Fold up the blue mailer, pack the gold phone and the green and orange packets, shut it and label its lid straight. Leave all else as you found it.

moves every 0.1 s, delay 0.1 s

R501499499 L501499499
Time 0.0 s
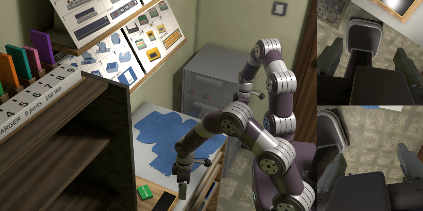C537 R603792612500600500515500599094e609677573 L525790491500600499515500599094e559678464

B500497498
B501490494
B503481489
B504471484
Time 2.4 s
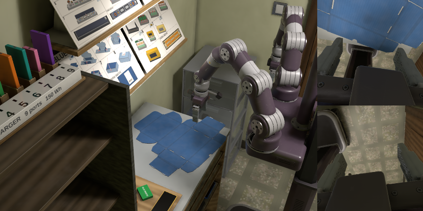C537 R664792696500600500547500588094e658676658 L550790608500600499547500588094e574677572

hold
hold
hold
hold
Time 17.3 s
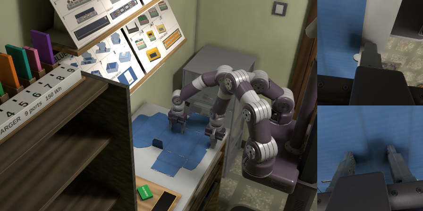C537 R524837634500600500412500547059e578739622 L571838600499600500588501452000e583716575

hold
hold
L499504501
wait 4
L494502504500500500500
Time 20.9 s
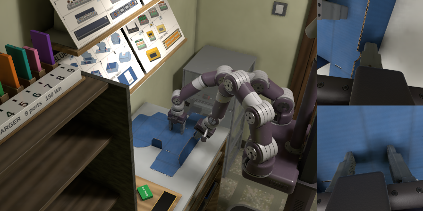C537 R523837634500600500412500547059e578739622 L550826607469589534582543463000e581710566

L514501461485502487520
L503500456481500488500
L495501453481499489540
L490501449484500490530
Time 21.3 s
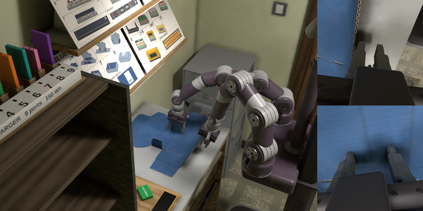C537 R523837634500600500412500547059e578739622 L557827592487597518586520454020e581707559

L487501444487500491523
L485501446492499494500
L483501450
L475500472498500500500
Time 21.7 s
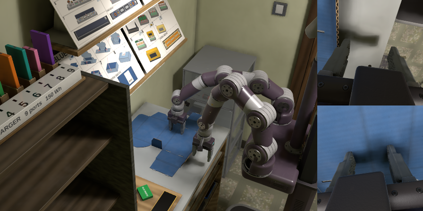C537 R523837634500600500412500547059e578739622 L552827569500600502588501452070e573705551

L466499499
L467498517
L475497521
L484496524
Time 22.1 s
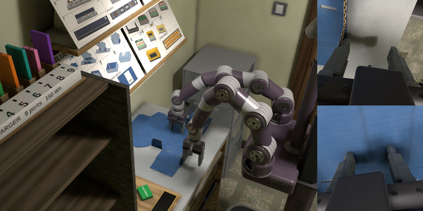C537 R523837634500600500412500547059e578739622 L539827566500600500588500452069e567708549

L490495530500500501497
L497496532
L505498530501500501479
L509500526
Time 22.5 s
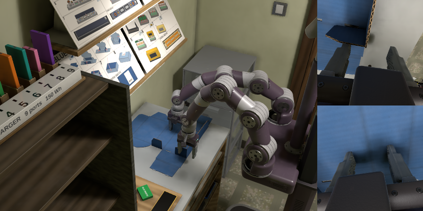C537 R523837634500600500412500547059e578739622 L535826577500600499588500452066e565710555

L510502521501500500481
L509502517
L507502513501500499490
L505502508501500499485
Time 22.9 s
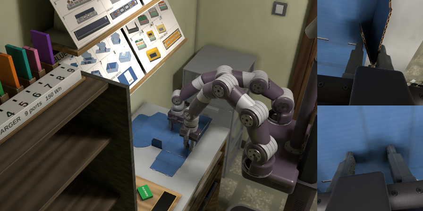C537 R523837634500600500412500547059e578739622 L538827587499600500588500452026e568711560

L503501504
L502501502500500500500
hold
hold
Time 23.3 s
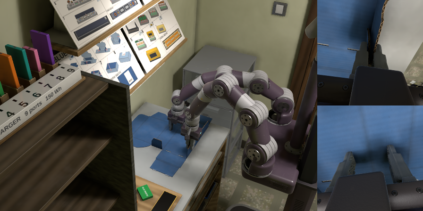C537 R523837634500600500412500547059e578739622 L539827589500600500588500452012e568712561

L500495498500501500540
R504507500499501500460 L499488495500501500540
R506493506500505500460 L498472496500500499540
R508478514500512500460 L496462501500500499535
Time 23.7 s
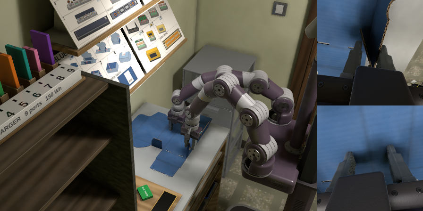C537 R523837634500600500412500547045e578739622 L539825588499600500588501452045e569710560

R508478523499527502481 L486471513500500500500
R510490529499539502500 L477490523
R510497532499544501500 L475510525
R510499532499546501500 L479525521
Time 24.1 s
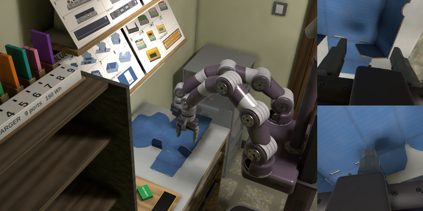C537 R527830643498600499435499576000e582733627 L533814593500600500588500452080e569708559

R510499531500546502500 L488536512
R511498531500545502500 L497541503
R511499531500545502500 L501537499
R510501529500543502500 L501529499
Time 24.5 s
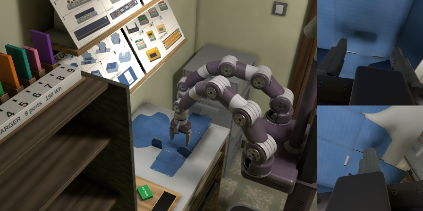C537 R531830657495600501498499600000e586732635 L527828599500600500588499452080e562719566

R507510521500532501500 L500519500
R504519513500519500500 L500512499
R502518505500508500500 L500509499
R502513501 L501508499
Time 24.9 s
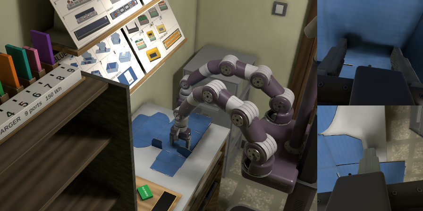C537 R533835667494600503546500589000e586735640 L527838599500600500588500452080e559725569

R501506499 L501508499
hold
hold
R497502496500500500500 L501509499
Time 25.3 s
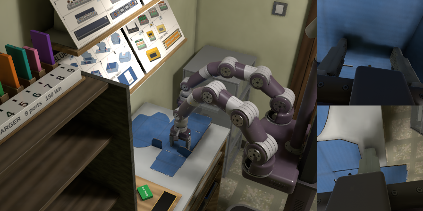C537 R534837667494600503548500588000e586737641 L527838599500600500588500452080e558726569

R494501492 L501511499
R494501492
R496500495
R498499497497500502500
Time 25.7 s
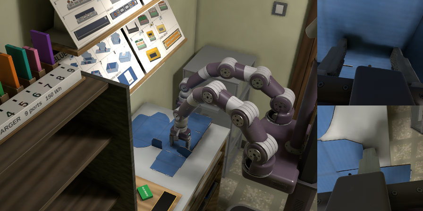C537 R533837666494600503548500588000e585738639 L527838599500600500588500452080e558726569

R498497497494500504500
R497495497492499508500
R497493496492498511500
R498492496491498510500
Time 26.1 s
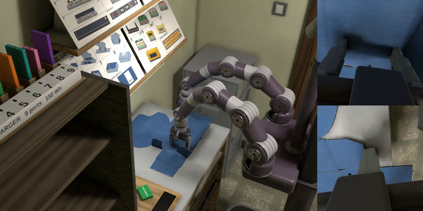C537 R532837665488599496547509588000e587737642 L527838599500600500588500452080e558726569

R499492496489498509500
R498490495489498508500
R497489493490498506500
R495488490494499503500
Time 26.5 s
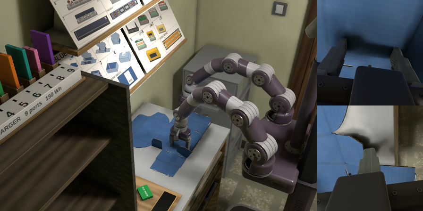C537 R531833664474595481543528586000e591735646 L527838599500600499588500452080e558726569

R493488486
R491489481
R489491479
R488494478
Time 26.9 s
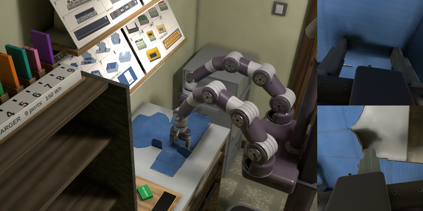C537 R529828659472593477541534585000e591732644 L527838599500600500588500452080e558726569

R487497478
R487501478503500498500
R487505478506501496500
R488510478507501496500
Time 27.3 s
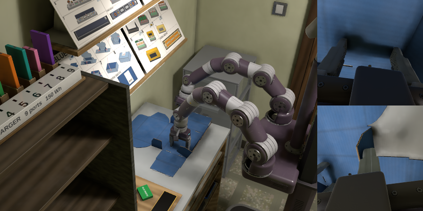C537 R524827650473594478542532585000e588731638 L527838599500600500588500452080e558726569

R489516481508501496500
R492522486506501497500
R495523491504500498500
R498515495502500499500
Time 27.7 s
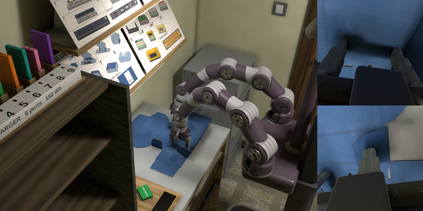C537 R519834642479597489545520587000e583735631 L527838599500600500588500452080e558726569

R500505498
R506487503
R516466507500497499500
R529458505505483494500
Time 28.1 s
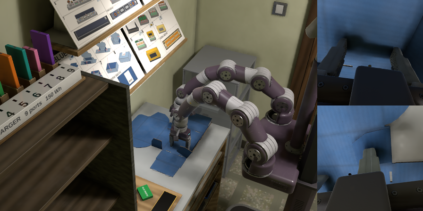C537 R520833642480598491545517588000e583734630 L527838599500600500588500452080e558726569

R542463500509467489540
R549471496509460488540
R550478494508461489540
R552487490505463493536
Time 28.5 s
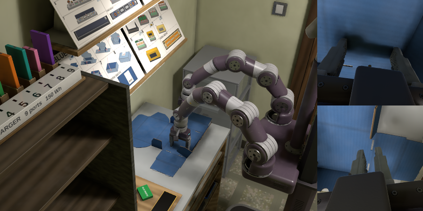C537 R536818642493600496508504600034e592719627 L527838599500600500588500452080e558726569

R553494486502465497500
R553497484500466499500
R553498484500467499500
R553498484500467498500
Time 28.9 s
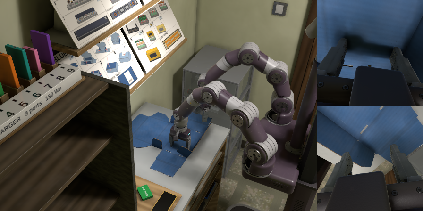C537 R559814637498600500456499590070e605707622 L527838599500600500588500452080e558726569

R552499484500467498500
R547505486499469499500
R537513489499475499500
R518526494500485499500
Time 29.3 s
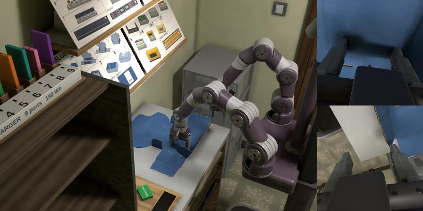C537 R580815630499600500419499559070e618700618 L527838599500600500588500452080e558726569

R498535501
R479524512
R468508519
R467499516
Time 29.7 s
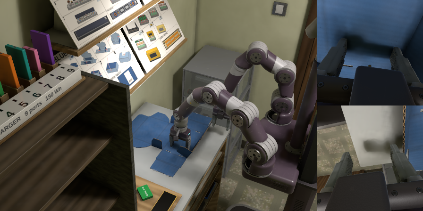C537 R581826631500600500412500548069e611707621 L527838599500600500588500452080e558726569

R469498508
R469497498
R470496491500500500497
R474497484
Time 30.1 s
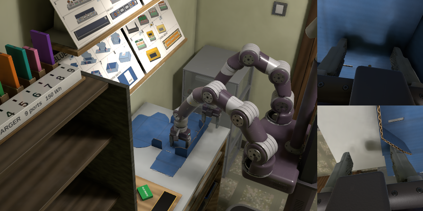C537 R568826634500600500412501548069e604710622 L527838599500600500588500452080e558726569

R479499480500500501479
R483501479
R487502482500500501481
R491502486
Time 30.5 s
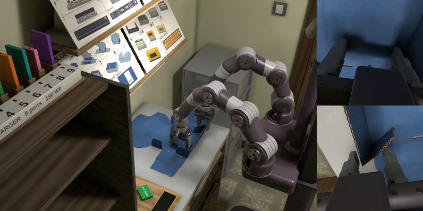C537 R558825626500600500412500548045e599712618 L527838599500600500588500452080e558726569

R494502489499500500485
R496502493
R497501496
R498501498
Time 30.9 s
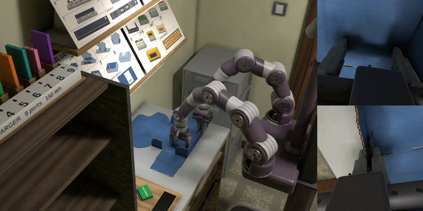C537 R555826622500600500412500548011e597714615 L527838599500600500588500452080e558726569

hold
hold
R502496502500500500540
R503488504500500500540
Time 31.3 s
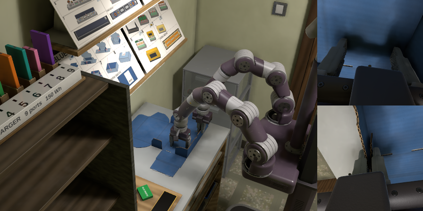C537 R555826621500600500412500548011e597714615 L527838599500600500588500452080e558726569

R501472504500500500529
R496463506500500500540
R485473518500500499538
R474488530 L501509499
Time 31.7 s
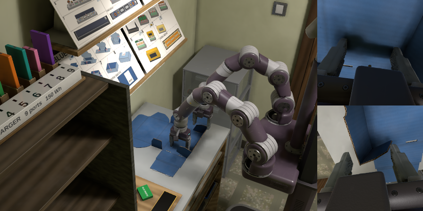C537 R555817623499600500412499548070e603708615 L527838599500600500588500452080e558726569

R467498534500500500500 L500500500
R463501532501500502500 L500492502
R463502530502500503500 L505490511
R465501529502500503500 L512493520
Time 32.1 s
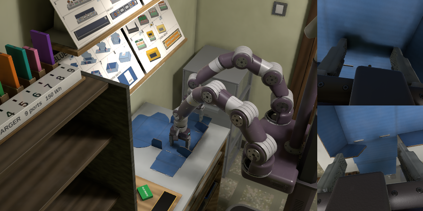C537 R541813637500600500412500548094e596714622 L526837600500600500588500452080e559725569

R465503529502500503500 L516497525
R466508528 L515500524
R478520518501500502500 L509505515
R492532507 L504510504
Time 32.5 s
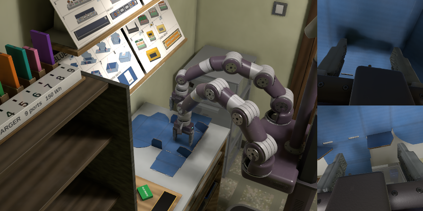C537 R526814649497600501412497548094e586725628 L532835610499600500588500452080e563726574

R501538500 L501513499
R504536497 L500513499
R507523496 L500514499
R509509496
